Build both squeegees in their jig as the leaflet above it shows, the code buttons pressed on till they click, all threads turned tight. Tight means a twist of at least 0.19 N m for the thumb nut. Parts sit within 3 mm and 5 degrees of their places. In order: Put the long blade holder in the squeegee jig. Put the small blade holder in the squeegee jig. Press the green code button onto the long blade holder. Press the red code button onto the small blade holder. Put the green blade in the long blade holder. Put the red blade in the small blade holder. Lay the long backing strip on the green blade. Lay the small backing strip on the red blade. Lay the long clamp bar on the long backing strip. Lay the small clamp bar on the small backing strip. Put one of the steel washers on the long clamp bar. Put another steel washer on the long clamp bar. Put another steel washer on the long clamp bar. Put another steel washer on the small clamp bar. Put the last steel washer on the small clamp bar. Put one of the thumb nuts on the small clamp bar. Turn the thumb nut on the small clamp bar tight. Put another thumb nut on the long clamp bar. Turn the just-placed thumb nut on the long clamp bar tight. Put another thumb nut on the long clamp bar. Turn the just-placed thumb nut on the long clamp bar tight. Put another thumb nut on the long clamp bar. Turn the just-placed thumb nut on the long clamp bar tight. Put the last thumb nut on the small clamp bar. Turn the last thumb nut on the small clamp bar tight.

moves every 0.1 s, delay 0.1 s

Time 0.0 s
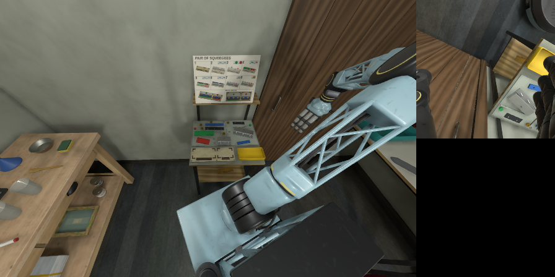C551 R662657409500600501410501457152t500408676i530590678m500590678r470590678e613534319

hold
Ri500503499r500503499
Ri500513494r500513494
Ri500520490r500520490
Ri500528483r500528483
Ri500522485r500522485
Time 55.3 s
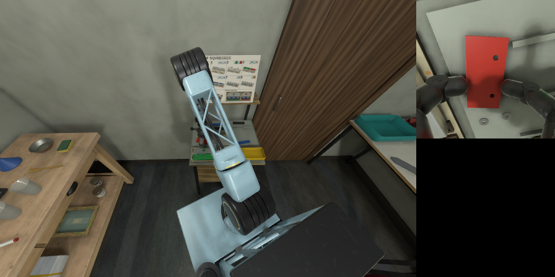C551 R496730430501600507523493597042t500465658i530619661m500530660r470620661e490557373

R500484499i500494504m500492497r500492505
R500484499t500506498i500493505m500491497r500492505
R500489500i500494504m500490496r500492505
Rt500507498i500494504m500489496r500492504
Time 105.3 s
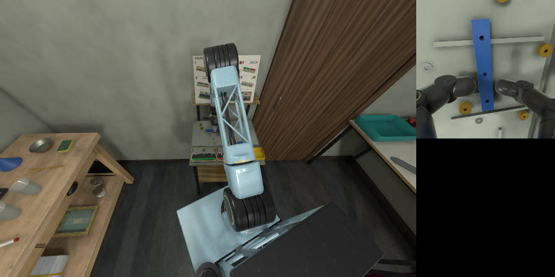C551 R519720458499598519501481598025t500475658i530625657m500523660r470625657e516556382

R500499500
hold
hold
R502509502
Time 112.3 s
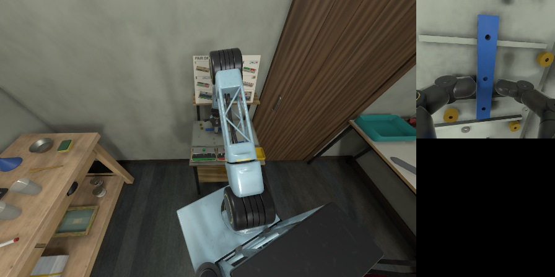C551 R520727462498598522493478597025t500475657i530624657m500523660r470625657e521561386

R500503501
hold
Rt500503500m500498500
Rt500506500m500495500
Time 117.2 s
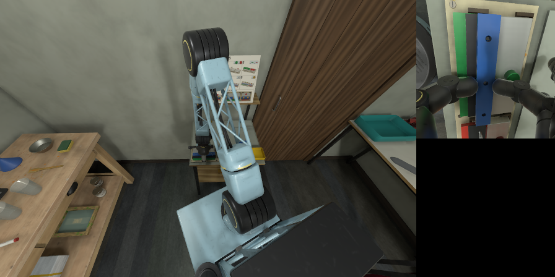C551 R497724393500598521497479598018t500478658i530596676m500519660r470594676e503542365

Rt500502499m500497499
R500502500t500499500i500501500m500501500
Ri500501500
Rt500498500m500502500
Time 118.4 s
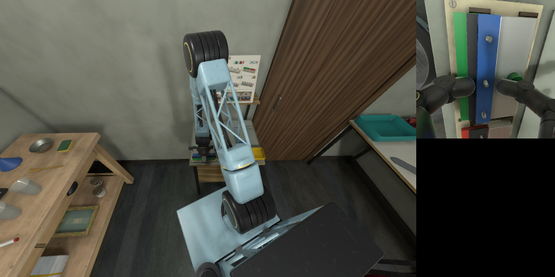C551 R497726393499598521497479598027t500474658i530621660m500524660r470621660e503544367

hold
Ri500501499
R500498500
R500489498
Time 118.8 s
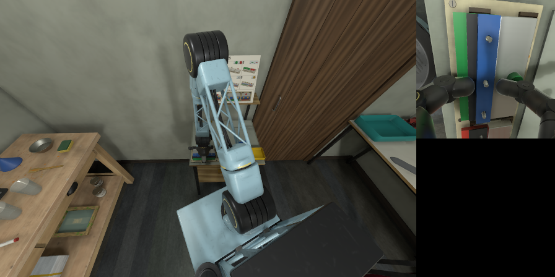C551 R497726393499598521497479598027t500473658i530624657m500524660r470624657e503544367

R503480498m500499500
R518479505499499500500t500501500
R535486514497498500500
R550495522495498499500
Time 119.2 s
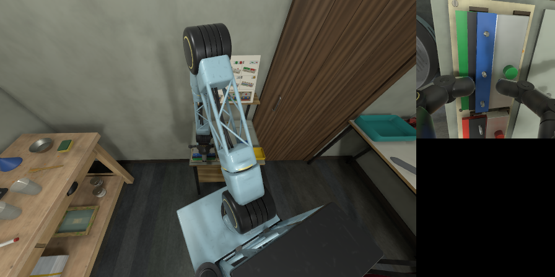C551 R499720394499598521497479598026t500474658i530625657m500524660r470624657e506538363

R555501524495497499500
R556503524495497499500
R558503525495497500500
R558502525496497500500
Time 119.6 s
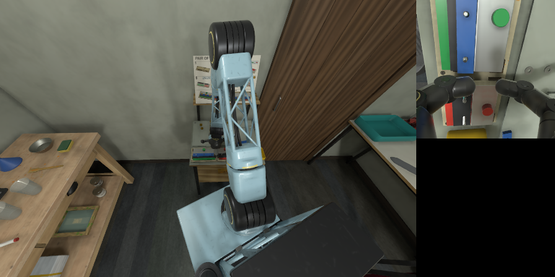C551 R518719401500599515493485599025t500474658i530625657m500523660r470624657e523538368

R557503525496497499500
R557503525495497499500
R557503525495497499500e535512509
R558503525496497500500e534513509
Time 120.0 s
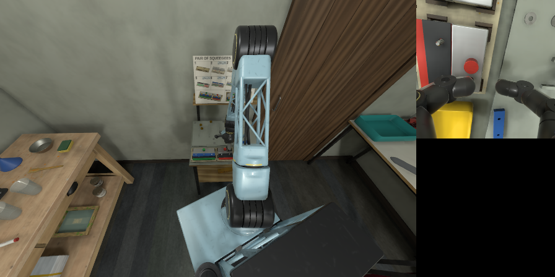C551 R541720411500600508488492599025t500474658i530625657m500523660r470624657e541541372

R556503524496497500500e532514509
R554502524496498500500e531515509
R551503522496498499500e528516508
R541502518497498499500e521513506
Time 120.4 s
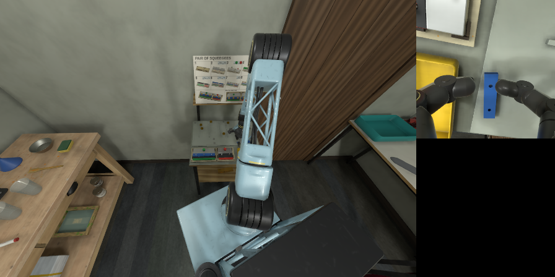C551 R564721421500600502483498599025t500474658i530625657m500523660r470624657e555547376

R527501511
R513500506500499500500
hold
hold
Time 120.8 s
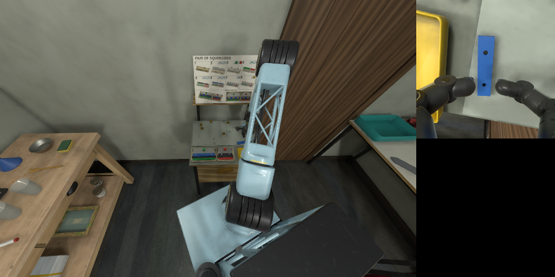C551 R580722428500600498481502598025t500474658i530625657m500523660r470624657e562551377

hold
hold
hold
R500509499
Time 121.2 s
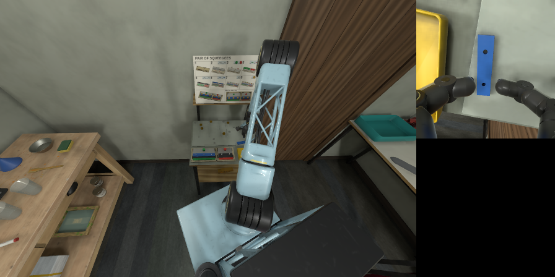C551 R580722428500600498481502598025t500474658i530625657m500523660r470624657e562551377

R499518498
R499522499
R500518500
R500510499
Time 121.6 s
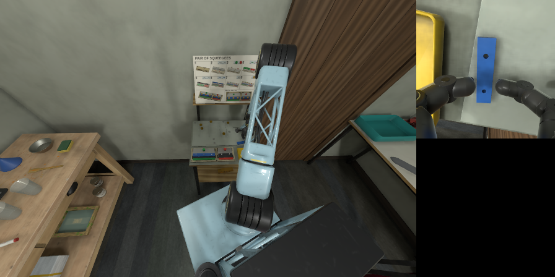C551 R580727427500600498481502598025t500474658i530625657m500523660r470624657e563555380

hold
hold
Rt500501500m500498500
Rt500504500m500495500
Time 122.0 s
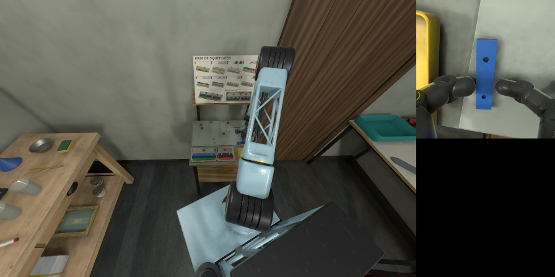C551 R580731427500600498481502598025t500474658i530625657m500523660r470624657e564557381

Rm500495500
Rt500504500m500495500
Rt500504500m500496500
Rt500499500m500499500
Rt500501499i500498502m500496498r500498502
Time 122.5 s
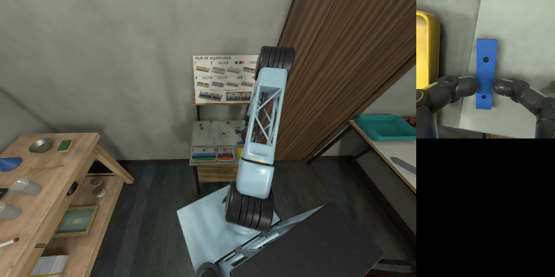C551 R580730427500600498481502598017t500478658i530625657m500518661r470624657e564557381

Rt500503497i500493506m500492495r500495504
Rt500505497i500493506m500490495r500493506
R500496500i500492506r500492506
R500491500t500506497i500492506m500490495r500492506
R500487500i500492506r500492506
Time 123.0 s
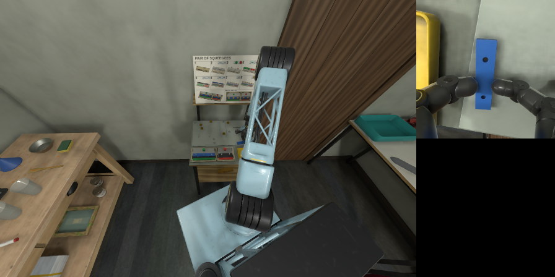C551 R580730427500600498481502598017t500477658i530618663m500518660r470618662e564557381

R500485500i500492505r500492505
R500484501i500492505r500492505
R500484500i500492505r500492505
R500489500t500507497i500492505r500492505
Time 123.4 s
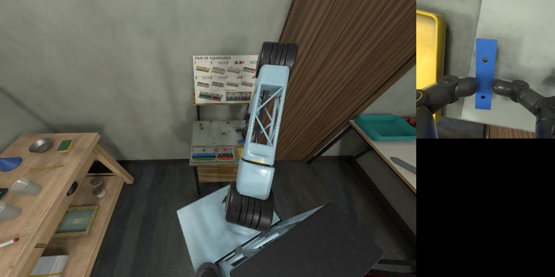C551 R580725427500600498481502598017t500477658i530608670m500518660r470608669e563553378

Ri500492504r500492504
R500500500499500500500r500491504
hold
Ri500496502r500496502
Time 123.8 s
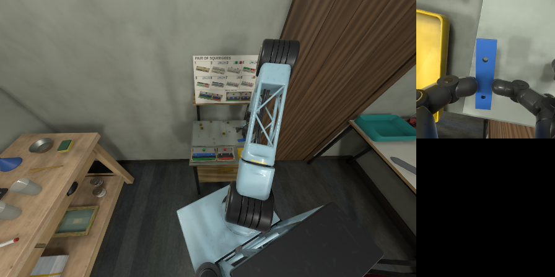C551 R580722427500600498481502598017t500477658i530598675m500518660r470598674e562551377

R498500499
R492500494500501500500
R483499487500502500500
R472497477500504500500
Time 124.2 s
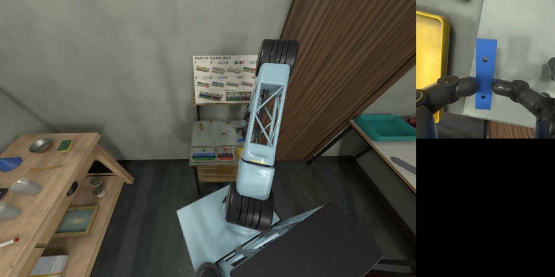C551 R578722427500600497481503598017t500477658i530595676m500518660r470595676e561551377

R463496471500505500500
R457496467499506500500
R456497466499506500500
R458497467499506500500
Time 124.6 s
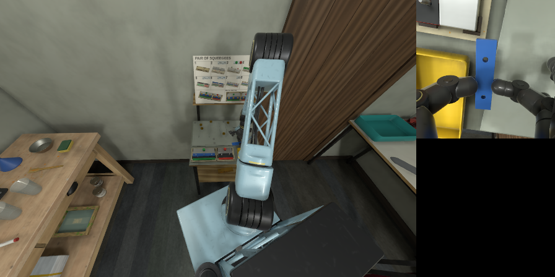C551 R565721416500600497488503599017t500477658i530594677m500518660r470594676e553545374

R462497469499505500500
R470497476499504500500
R480498484
R490499493499501500500
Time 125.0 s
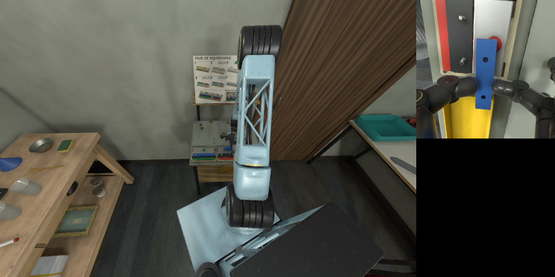C551 R549720403500600497495503600017t500477658i530594677m500518660r470594676e542541371

hold
hold
hold
R491500492499501500500
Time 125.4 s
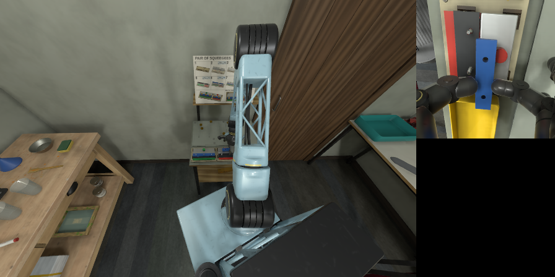C551 R547719401500600496496504600017t500477658i530594677m500518660r470594676e540540371

R482502484
R480504483499501500500
R486506487
R493507494
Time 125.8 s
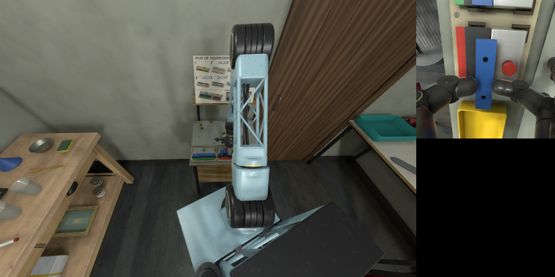C551 R541720397500600495497505600017t500477658i530594677m500518660r470594676e536540371

R497507497
hold
hold
hold
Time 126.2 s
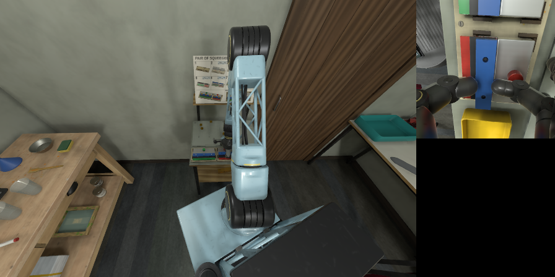C551 R539723395500600494498506600017t500477658i530594677m500518660r470594676e535541372

hold
R500503500
R500506500t500505497m500493497
R500505500t500502499m500497499
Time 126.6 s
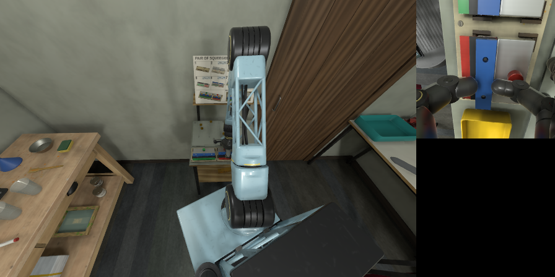C551 R539723395500600494498506600017t500477658i530594677m500518660r470594676e535542372

R500502500t500499500m500501500
hold
Rt500498500
Rt500498500m500502500
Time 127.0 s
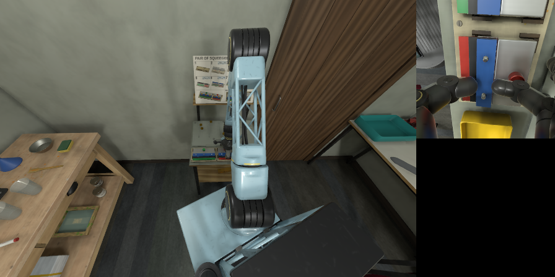C551 R539725395500600494498506600017t500477658i530594677m500518660r470594676e535543373

Rt500496500m500505500
Rt500497500m500505500
Rt500498500m500505500
hold
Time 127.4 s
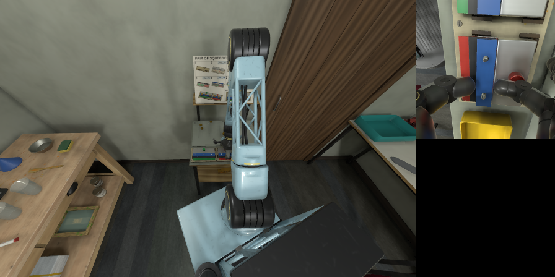C551 R539725395500600494498506600023t500474658i530594677m500521660r470594676e535543373

Rm500503501
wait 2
R498492503500499500500
R495485508500498500500t500503500i500530480m500500501r500530481
R486489520501493500500t500502500m500499500
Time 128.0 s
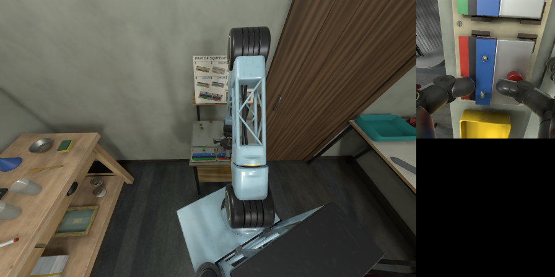C551 R539723396500600495497505600027t500473658i530595676m500524660r470595676e535542372

R477498533501489500500t500503499i500523485m500496499r500522485
R471505543501485500500t500501500i500509493m500499500r500508493
R469505545501484500500
R470505543501485500500t500502499i500499501m500496499r500500501
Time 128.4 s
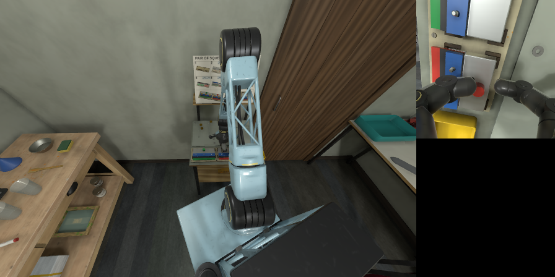C551 R531721407501600496483504599022t500476658i530624658m500522660r470622659e529543373

R472504540501487500500t500501500i500501499m500499500r500501499
R479504530501489501500
R485502520502492501500t500502499i500498502m500496499r500498502
R494501510t500501500i500501500m500499500r500501499
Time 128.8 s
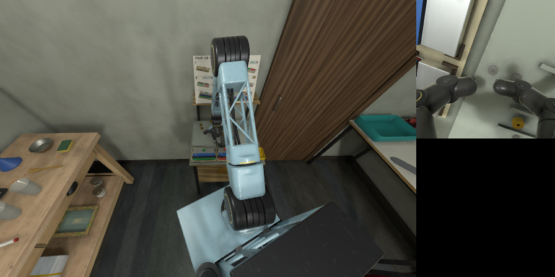C551 R520723423501600496464504593020t500476658i530624657m500520660r470624657e523549377

Rm500499500r500501500
R500500501t500501501m500501501
hold
R500501500t500501500
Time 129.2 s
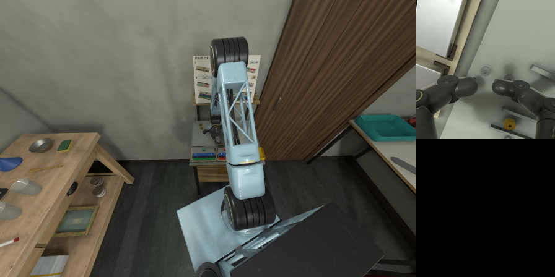C551 R518724426501600498461502592018t500478658i530624658m500519660r470625657e522550378

R500509500
R501518500
R501522500
R500519500
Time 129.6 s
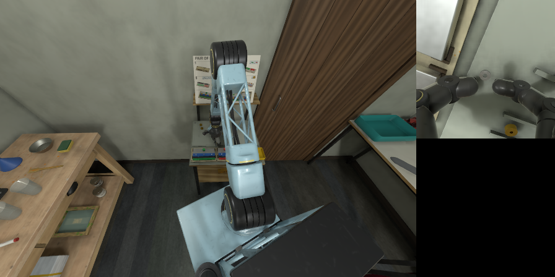C551 R518728426501600498462502592017t500478658i530624658m500519660r470625657e522553380

R500511499500500500500
hold
Ri500502498
Rt500502500i500500499m500499501
